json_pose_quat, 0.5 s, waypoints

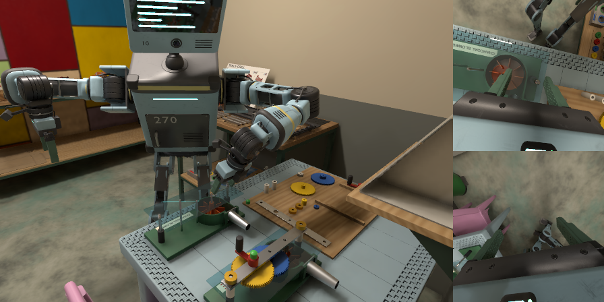R 394 -388 931, 1 0 -100, -81 -58 -1, 110. L 460 167 828, -36 -28 -89, -61 80 0, 65. Base. Camera 1263 96 1308, -91 9 -40, 9 100 2
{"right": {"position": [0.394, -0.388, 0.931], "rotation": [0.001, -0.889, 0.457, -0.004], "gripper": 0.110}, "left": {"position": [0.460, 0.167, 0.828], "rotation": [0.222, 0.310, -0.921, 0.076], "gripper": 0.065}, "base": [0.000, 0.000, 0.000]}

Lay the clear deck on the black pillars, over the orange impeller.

{"right": {"position": [0.393, -0.388, 0.932]}, "left": {"position": [0.459, 0.168, 0.826], "rotation": [0.223, 0.310, -0.921, 0.081], "gripper": 0.057}}
